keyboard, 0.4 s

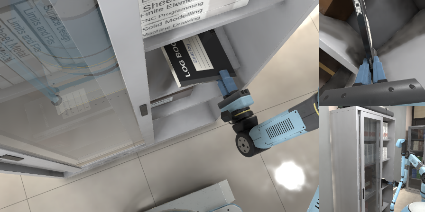R 195 1014 344, -39 0 92, 53 -82 22, 12. Camera 1057, 0 97 24, 100 0 0

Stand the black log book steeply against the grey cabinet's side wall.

> d3 r11 w12 k6 e1 j15 x12
